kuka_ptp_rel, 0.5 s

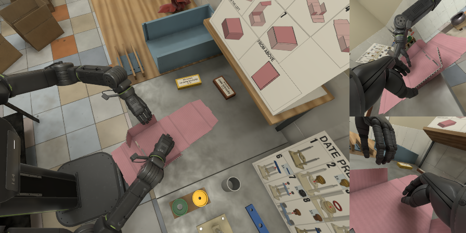R joints 40 23 -40 83 66 -49 -6, 603 -33 858, 3 44 -90, 77 56 31, 4, tips 13 31 105, 18 48 105, 4 48 105, -10 48 102, -23 50 91. L joints 45 32 -41 96 74 -68 -33, 547 74 906, 13 -15 -98, -30 94 -18, 43, tips 13 -12 105, 17 -67 105, 4 -67 106, -11 -68 102, -23 -69 92. Torso joints 688. Base. Camera 601 -276 1641, 11 39 -92, 95 -31 -2

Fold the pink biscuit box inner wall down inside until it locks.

R: PTP_REL {A1 0.04, A2 0.03, A3 0.01, A4 0.08, A5 -0.01, A6 -0.06, A7 0.08}
R: GRIP(3.4)
L: PTP_REL {A1 -2.89, A2 -1.56, A3 -2.12, A4 -4.55, A5 -0.75, A6 4.51, A7 -5.52}
L: GRIP(42.9)
